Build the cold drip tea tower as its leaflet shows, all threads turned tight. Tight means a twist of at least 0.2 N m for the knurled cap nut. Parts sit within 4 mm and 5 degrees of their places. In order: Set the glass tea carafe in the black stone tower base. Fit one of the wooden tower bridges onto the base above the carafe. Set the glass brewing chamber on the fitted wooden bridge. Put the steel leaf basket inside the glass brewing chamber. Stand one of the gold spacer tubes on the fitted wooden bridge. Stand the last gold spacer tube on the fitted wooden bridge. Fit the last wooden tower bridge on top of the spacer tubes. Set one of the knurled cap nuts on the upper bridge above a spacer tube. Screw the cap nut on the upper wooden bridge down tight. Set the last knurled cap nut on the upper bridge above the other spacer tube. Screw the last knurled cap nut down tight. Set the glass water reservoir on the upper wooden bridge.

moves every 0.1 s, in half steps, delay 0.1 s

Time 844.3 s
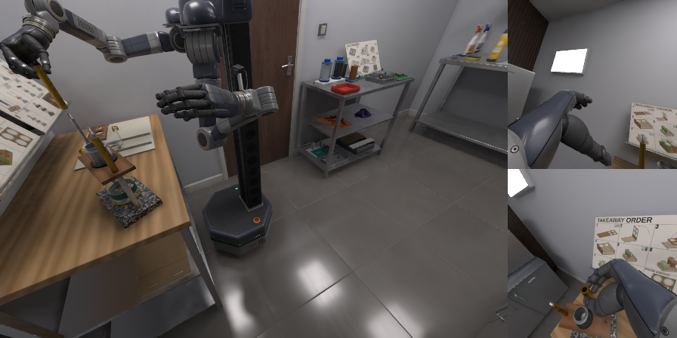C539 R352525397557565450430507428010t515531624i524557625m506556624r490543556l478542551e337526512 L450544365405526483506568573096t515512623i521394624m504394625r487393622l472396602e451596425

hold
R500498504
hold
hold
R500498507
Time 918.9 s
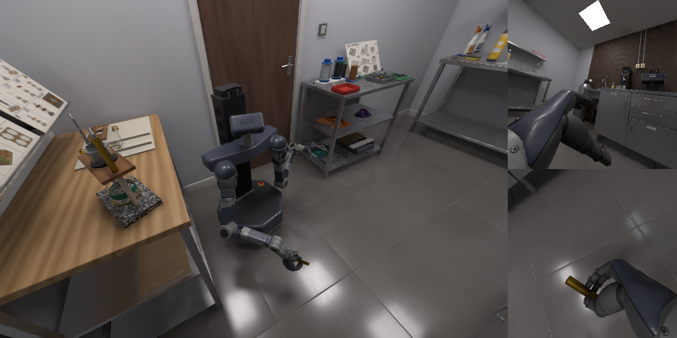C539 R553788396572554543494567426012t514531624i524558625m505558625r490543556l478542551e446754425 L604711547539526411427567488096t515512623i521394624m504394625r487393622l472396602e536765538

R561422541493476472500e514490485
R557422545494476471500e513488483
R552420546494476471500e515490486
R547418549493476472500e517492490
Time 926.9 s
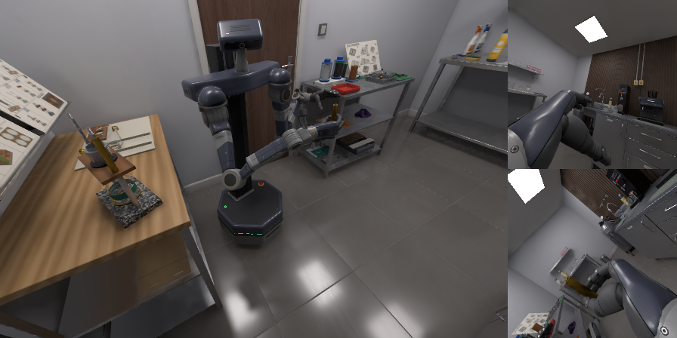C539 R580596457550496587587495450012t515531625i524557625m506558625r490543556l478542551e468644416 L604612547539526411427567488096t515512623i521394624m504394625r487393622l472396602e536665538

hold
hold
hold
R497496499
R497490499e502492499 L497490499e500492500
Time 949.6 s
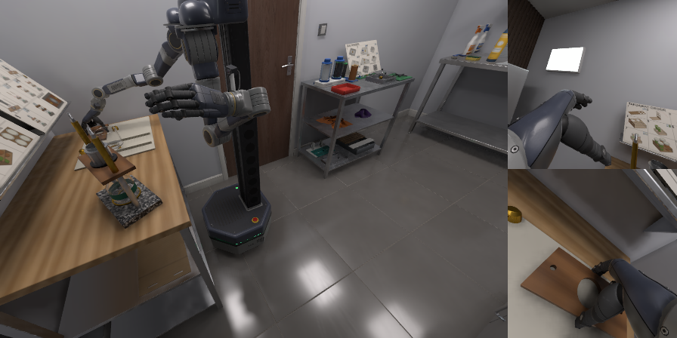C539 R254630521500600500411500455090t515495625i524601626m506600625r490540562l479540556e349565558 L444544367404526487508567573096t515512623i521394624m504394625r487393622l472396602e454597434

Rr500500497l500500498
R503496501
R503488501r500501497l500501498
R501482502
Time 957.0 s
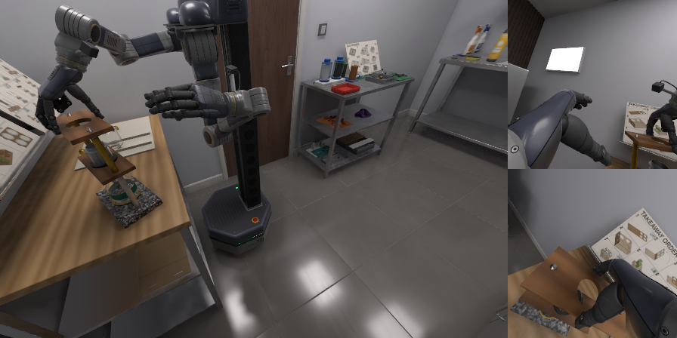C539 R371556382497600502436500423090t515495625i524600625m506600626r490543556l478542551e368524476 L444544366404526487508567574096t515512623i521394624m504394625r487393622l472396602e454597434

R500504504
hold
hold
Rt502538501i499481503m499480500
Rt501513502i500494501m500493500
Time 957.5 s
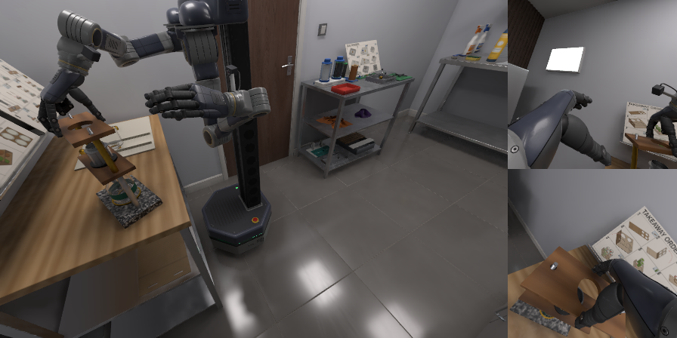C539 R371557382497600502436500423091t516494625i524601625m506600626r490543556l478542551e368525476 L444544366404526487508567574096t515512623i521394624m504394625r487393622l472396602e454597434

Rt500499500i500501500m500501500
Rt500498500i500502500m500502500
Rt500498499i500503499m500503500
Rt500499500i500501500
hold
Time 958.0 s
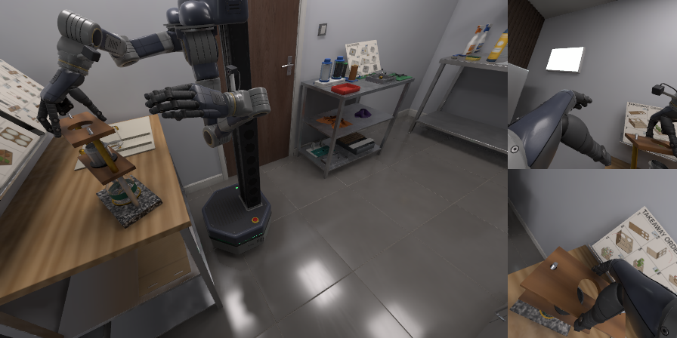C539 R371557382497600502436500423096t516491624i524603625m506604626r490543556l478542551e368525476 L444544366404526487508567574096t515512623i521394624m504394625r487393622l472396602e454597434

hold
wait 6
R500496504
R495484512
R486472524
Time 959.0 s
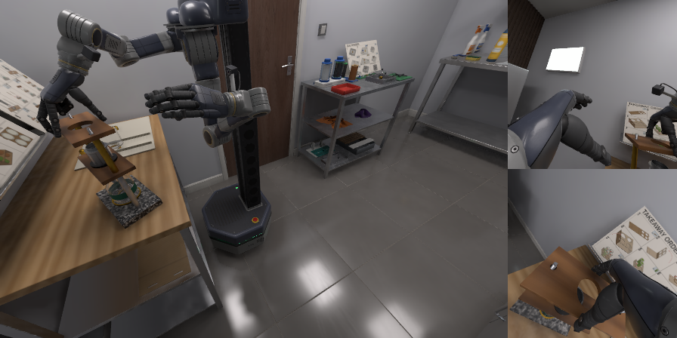C539 R371557383497600502436500423096t516491624i524604625m506604626r490543556l478542551e367524476 L444544366404526487508567574096t515512623i521394624m504394625r487393622l472396602e454597434

R471468538r500499502l500499501
R458468550t500499500m500501500r500498503l500498503e451492536
R444476566i500501500r500498507l501498506e439498550
R432488577t500499500r500500504l500500504e433510563
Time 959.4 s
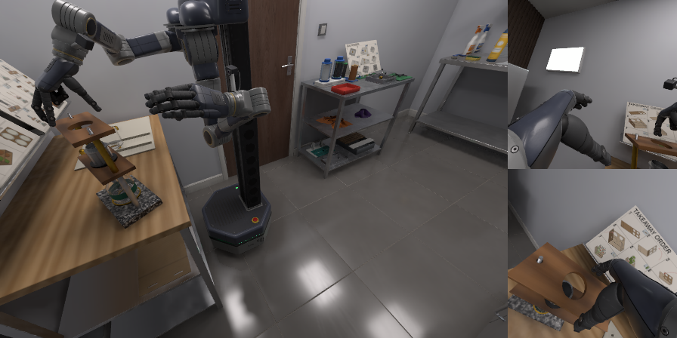C539 R364550391497600502436500423096t515490624i524604625m506604626r490542558l478540553e356524485 L444544366404526487508567573096t515512623i521394624m504394625r487393622l472396602e454597434

R428498582t500499500r500500503l500500503e433518575
R429506584r500500502l500500502
R431512585
R433518584r500500502
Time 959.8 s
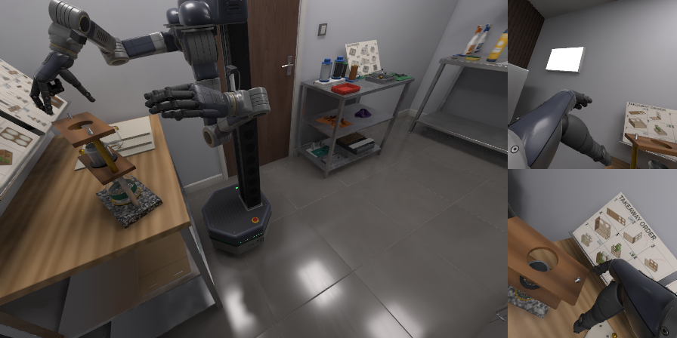C539 R348551410497600502436499423096t515489624i524603625m506605626r490541563l478540558e343529502 L444544366404526487508567573096t515512623i521394624m504394625r487393622l472396602e454597434

R433522584l501500501e460526586
R436524584
R439528585r500499501l500499501
R439532585l500499501
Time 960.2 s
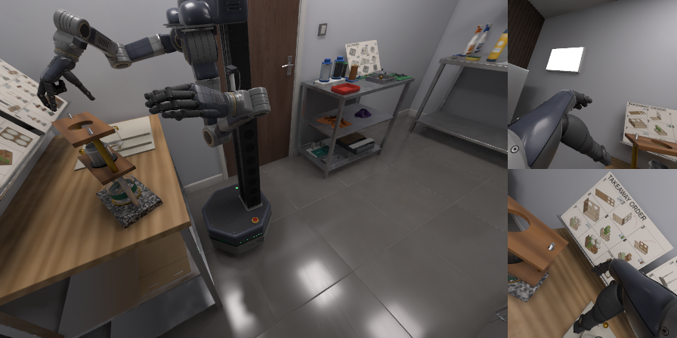C539 R334556428497600502436500423096t516489623i524603625m506605626r490541565l479540559e336536521 L444544366404526487508567573096t515512623i521394624m504394625r487393622l472396602e454597434

R439534585r500499501e490534589
R441534586
R444536586500502500500
R446538585500504500500
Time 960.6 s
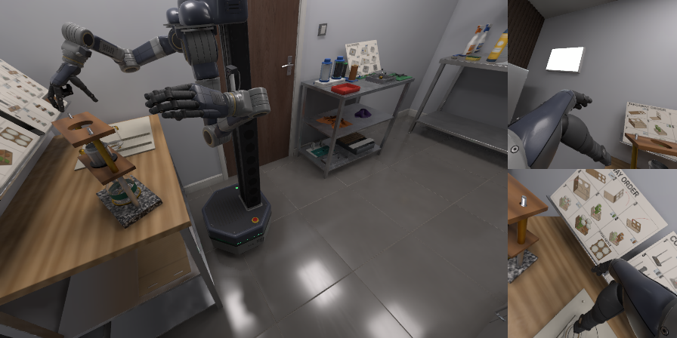C539 R320564447497600502436500423096t516489623i524603625m506605626r490540566l478539560e336545541 L444544366404526487508567574096t515512623i521394624m504394625r487393622l472396602e454597434

R446542585500506500500e518534578
R446542585499506498500e522530577
R448544584499506498500e527532570
R450546585500506500500e533534564
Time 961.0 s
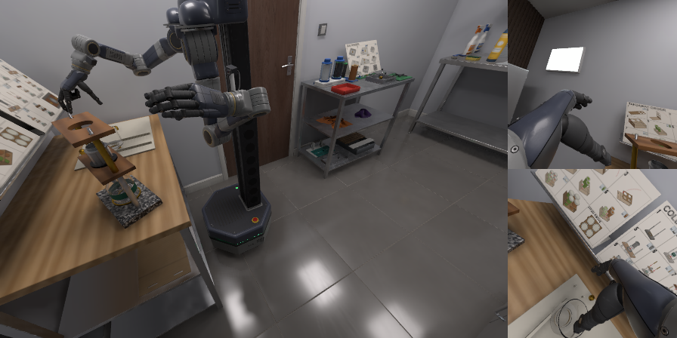C539 R308573466498600501433500426096t516489623i524603625m506605626r490540566l479539560e342553558 L444544367404526487508567573096t515512623i521394624m504394625r487393622l472396602e454597434

R453546586500508500500e535532559
R453546586500508500500e536530553
R452550584500508500500e539528547
R454550583500508500500e541528541
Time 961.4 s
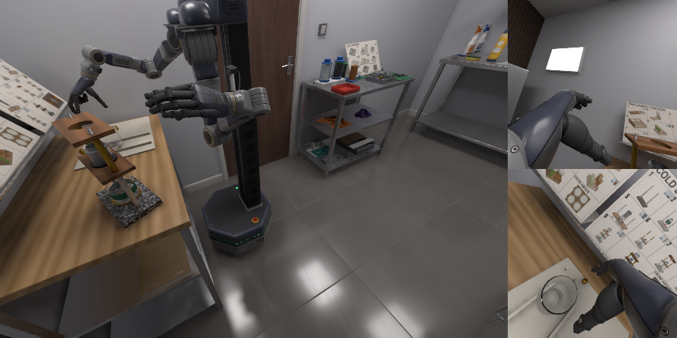C539 R298584485499600501429500430096t516489623i524603625m506605626r490540566l479539560e350560570 L444544367404526487508567573096t515512623i521394624m504394625r487393622l472396602e454597434

R456552584499508498500e538526538
R459554584499508498500e538524533
R461554583500508500500e537520527
R461556583500508500500e532518523
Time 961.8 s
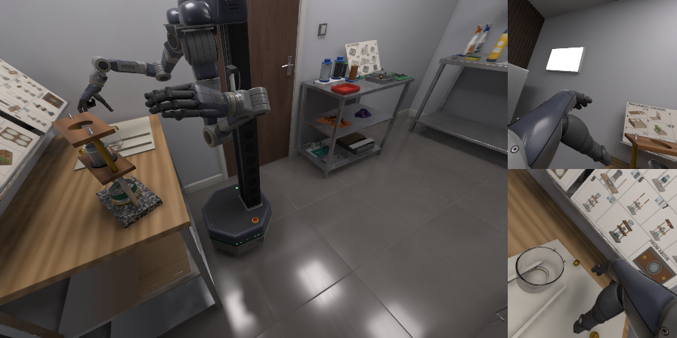C539 R288596504500600500425500434096t516489623i524603625m506605626r490540566l479539560e359565578 L444543367404526487508567573096t515512623i521394624m504394625r487393622l472396602e454597434

R463558582500506500500e529518518
R464558581500506500500e526516513
R467558578500506500500e520512507
R468558572500506500500e514510504
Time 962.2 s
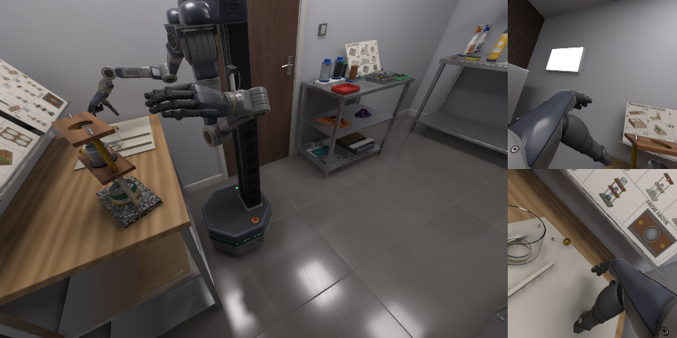C539 R280609522500600500421500438096t516489623i524603625m506605626r490540566l479539560e365568580 L444543367404526487508567573096t515512623i521394624m504394625r487393622l472396602e454597434

R475548556e507508500
R482532541e504504500
R492514521499502503500e502502499
hold
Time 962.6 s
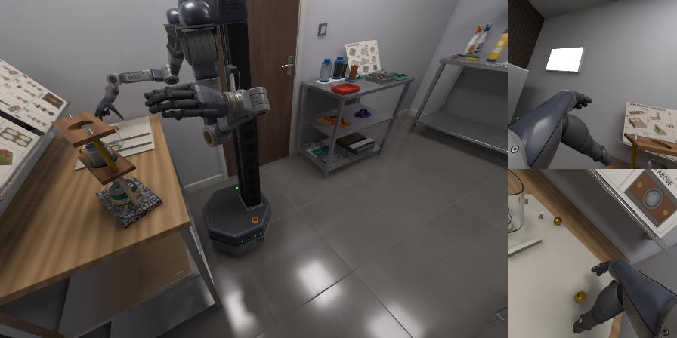C539 R275619533500600500420500440096t516489623i524603625m506605626r490540566l479539560e366569580 L444543367404526487508567573096t515512623i521394624m504394625r487393622l472396602e454597434

hold
hold
hold
hold
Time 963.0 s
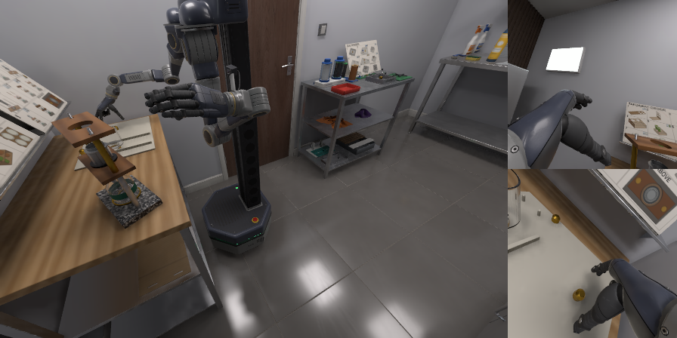C539 R275619533500600500420499440096t516489623i524603625m506605626r490540566l479539560e366569580 L444544367404526487508567573096t515512623i521394624m504394625r487393622l472396602e454597434

R502498499
R502498496
hold
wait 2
R503502501t499511501i500492500m500492500
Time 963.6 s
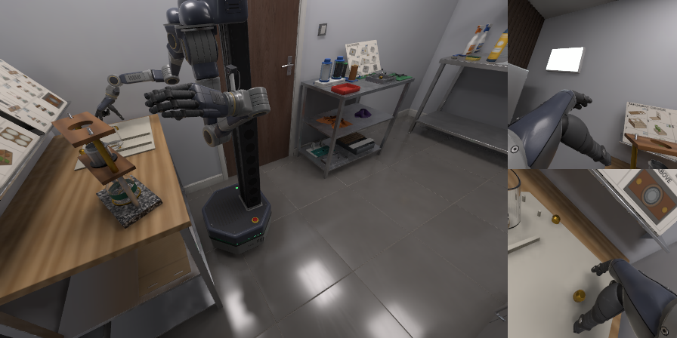C539 R275619533500600500420499440096t516489623i524603625m506605626r490540566l479539560e366570580 L444544367404526487508567573096t515512623i521394624m504394625r487393622l472396602e454597434

R503506501t499515501i500489500m500489500
R503506501t500513501i500489500m500489500
R502504499t500510500i500489500m500489500
R502506499t500511500i500488500m500488500
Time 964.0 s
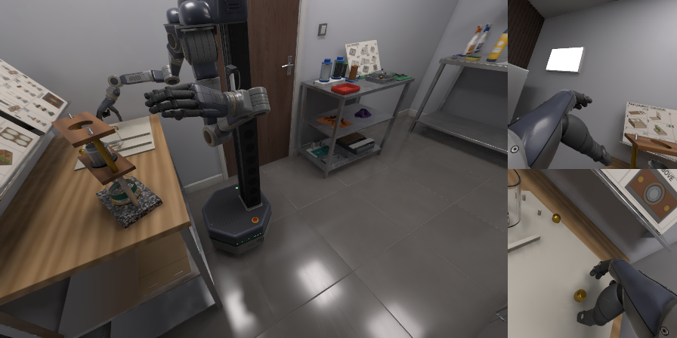C539 R275620533500600500420499440070t515505625i524589626m506591626r490540566l479539560e366570580 L444544367404526487508567573096t515512623i521394624m504394625r487393622l472396602e454597434

R503506501t500511500i500489500m500488500
R503506501t500504500i500499500
R503504501t501510499i499495500m500495499r500500499l500500499
R502504499t500500499i500496500m500497500r500500501l501500500
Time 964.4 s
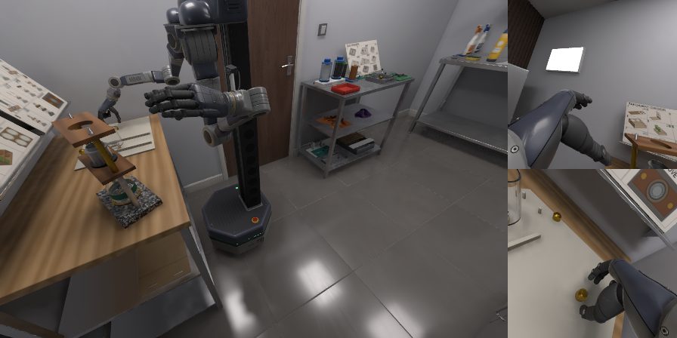C539 R275622533500600500420499440049t515516625i524581626m506579625r490540566l478539560e366571579 L444544367404526487508567573096t515512623i521394624m504394625r487393622l472396602e454597434

R502504499502500499500t500502500i500495500m500497500r500500501
R503506501t501514498i499493499m500491499r500500499l500500499
R503506501t500501500i500499500m500498500r500500499l500501500
R503504501m500501500l500501500
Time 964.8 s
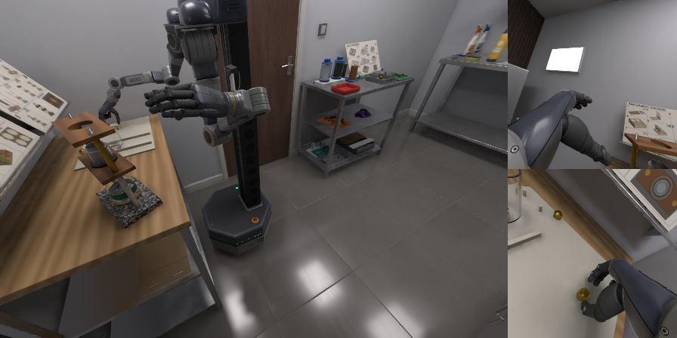C539 R275623533500600500420500440033t516525624i523573625m506572625r490540565l479539559e366571579 L444544367404526487508567573096t515512623i521394624m504394625r487393622l472396602e454597434

R502504499r500500501l500500501
R502506499
R502506499
R503512501
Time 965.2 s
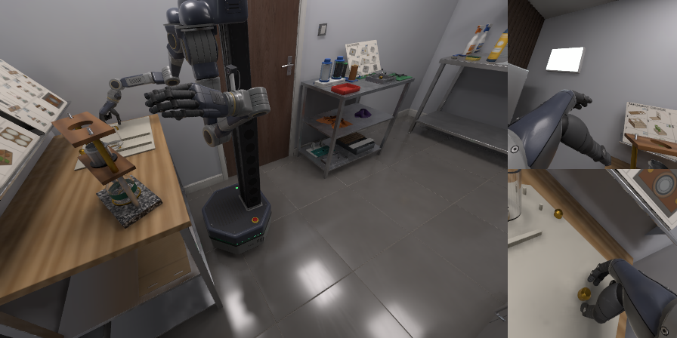C539 R275625533500600500420500440042t515518624i524575626m506576625r490540566l479539560e366571578 L444544367404526487508567573096t515512623i521394624m504394625r487393622l472396602e454597434

R503518501
R503522501
R502522499
R502514499
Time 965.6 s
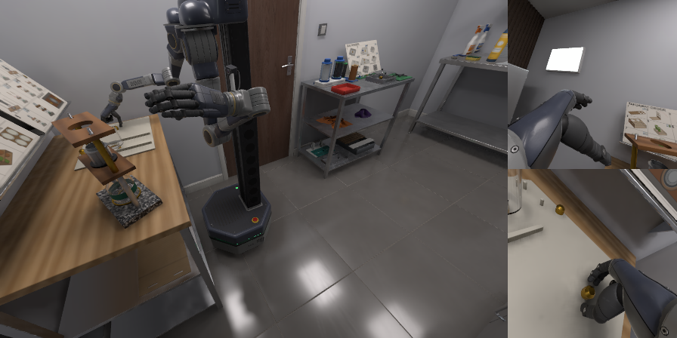C539 R275630533500600500420500440043t515518624i524575626m506576625r490540566l479539560e367573577 L444544367404526487508567573096t515512623i521394624m504394625r487393622l472396602e454597434

hold
hold
R502502503t500505500i500494500m500495500
R500502504
Rt500505500i500494500m500495500
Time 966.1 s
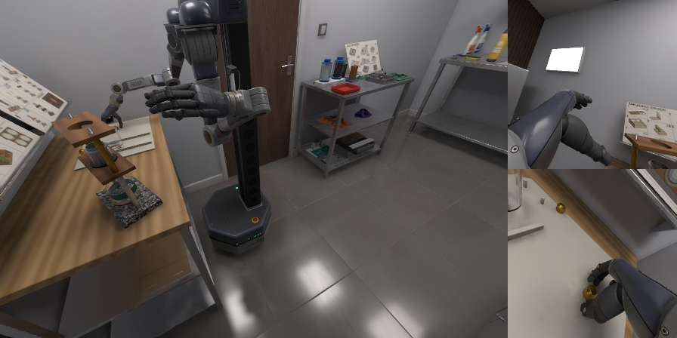C539 R275630533500600500420500440038t515520624i524573626m506573625r490540566l479539560e367573577 L444544367404526487508567573096t515512623i521394624m504394625r487393622l472396602e454597434

Rt500504500i500494500m500495500
R504502502t500504500i500493500m500495500
Rt500504500i500493499m500495500
Rt500504500i499493499m500495500
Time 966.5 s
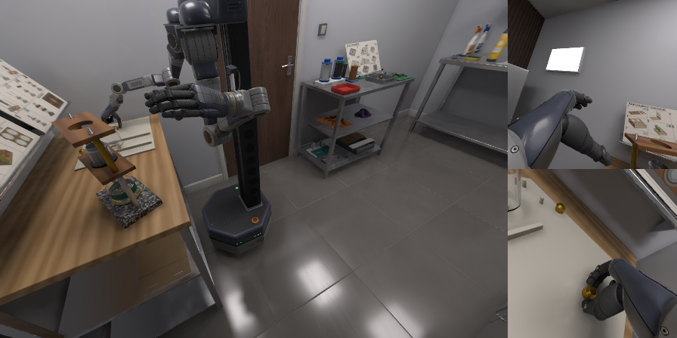C539 R275630533500600500420500440026t515526624i524567626m506567625r490540566l479539560e367573577 L444544367404526487508567573096t515512623i521394624m504394625r487393622l472396602e454597434

Rt500504500i499494500m500495500
Rt500504500i500497500m500495500
Rt500501500i500499500m500499500
Rt500508498i499496498m500497498r500500499l500500499
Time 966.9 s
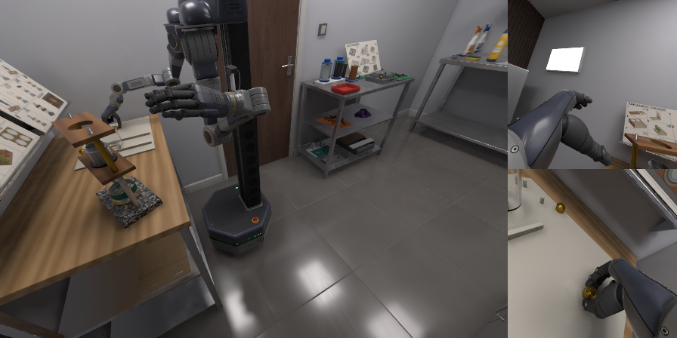C539 R275630533500600500420500440020t515527625i524562626m506562626r490540566l479539560e367573577 L444544367404526487508567573096t515512623i521394624m504394625r487393622l472396602e454597434

Rt501514496i499493498m500495497r500500497l501500497
Rt501518494i499492497m500493496
Rt501517495r500500497l501501497
Rt501517495i498491497m499492497r500500497l501500497
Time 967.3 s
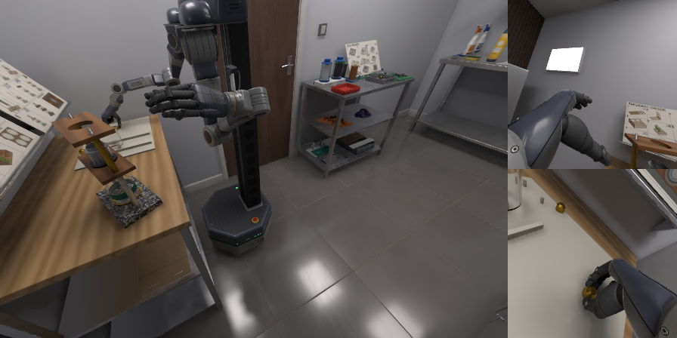C539 R275630533500600500420500440018t515529624i524562625m507562624r490540563l479539557e367573577 L444544367404526487508567573096t515512623i521394624m504394625r487393622l472396602e454597434

Rr500500497l500500498
R501494502r500500497l500500498
R501486502
R501480502r500501497l500501498
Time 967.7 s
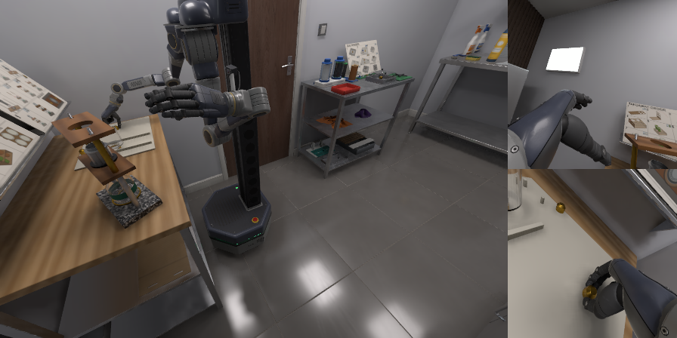C539 R275629533500600500420501440018t515529624i523562625m506562625r490540560l479540554e367573577 L444544367404526487508567573096t515512623i521394624m504394625r487393622l472396602e454597434

R503480501
R502484499
Rr499501499l500501498
hold
